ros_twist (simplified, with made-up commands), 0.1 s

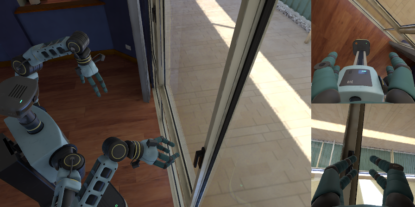R 360 -512 1344, 72 -42 -55, 45 89 -9, 28, tips 19 -22 131, 19 22 131, -19 22 131, -19 -22 131. L 346 -43 1400, 0 0 -100, 0 -100 0, 112, tips 19 66 131, 19 -66 131, -19 -66 131, -19 66 131. Camera 89 -748 2015, 45 50 -74, 71 -70 -5

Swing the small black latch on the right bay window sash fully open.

right_twist: {linear: {x: 0.025, y: -0.110, z: -0.045}, angular: {x: -0.19, y: -0.62, z: -0.23}}
right_gripper: {position: 0.028}
right_thumb: {thumb_x: 0.000, thumb_y: 0.000, thumb_z: 0.000}
right_index: {index_x: 0.000, index_y: 0.000, index_z: 0.000}
right_middle: {middle_x: 0.000, middle_y: 0.000, middle_z: 0.000}
right_ring: {ring_x: 0.000, ring_y: 0.000, ring_z: 0.000}
left_twist: {linear: {x: 0.000, y: 0.000, z: 0.000}, angular: {x: 0.00, y: 0.00, z: 0.00}}
left_gripper: {position: 0.112}
left_thumb: {thumb_x: 0.000, thumb_y: 0.000, thumb_z: 0.000}
left_index: {index_x: 0.000, index_y: 0.000, index_z: 0.000}
left_middle: {middle_x: 0.000, middle_y: 0.000, middle_z: 0.000}
left_ring: {ring_x: 0.000, ring_y: 0.000, ring_z: 0.000}
